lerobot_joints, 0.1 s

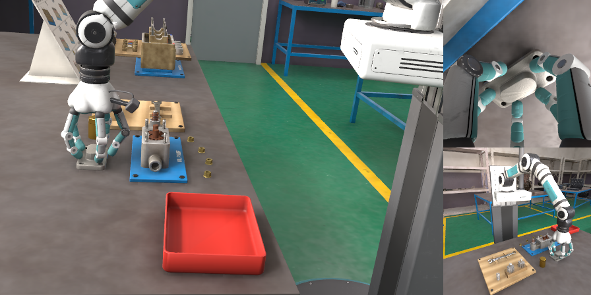R joints -17 65 71 0 44 4, 681 187 26, 0 0 -100, 98 22 0, 55, tips 0 -36 146, 39 -13 147, 21 29 147, -21 29 147, -39 -13 147. Torso joints 715. Camera 346 1198 441, 6 -94 -35, -99 -10 9
{"j1.pos": -16.7, "j2.pos": 64.8, "j3.pos": 71.1, "j4.pos": 0.0, "j5.pos": 43.8, "j6.pos": 3.9, "grip.pos": 35, "thumb_x.pos": 0.0, "thumb_y.pos": -35.6, "thumb_z.pos": 146.4, "index_x.pos": 38.5, "index_y.pos": -12.8, "index_z.pos": 146.6, "middle_x.pos": 21.2, "middle_y.pos": 28.8, "middle_z.pos": 146.9, "ring_x.pos": -20.8, "ring_y.pos": 28.9, "ring_z.pos": 146.6, "little_x.pos": -39.4, "little_y.pos": -13.1, "little_z.pos": 146.7, "t1.pos": 715.1}

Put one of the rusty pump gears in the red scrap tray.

{"j1.pos": -16.7, "j2.pos": 64.8, "j3.pos": 71.1, "j4.pos": 0.0, "j5.pos": 43.8, "j6.pos": 3.9, "grip.pos": 35, "thumb_x.pos": 0.0, "thumb_y.pos": -35.5, "thumb_z.pos": 147.0, "index_x.pos": 36.0, "index_y.pos": -11.9, "index_z.pos": 146.6, "middle_x.pos": 20.8, "middle_y.pos": 29.4, "middle_z.pos": 146.5, "ring_x.pos": -21.0, "ring_y.pos": 28.7, "ring_z.pos": 146.2, "little_x.pos": -36.8, "little_y.pos": -12.2, "little_z.pos": 146.8, "t1.pos": 715.0}
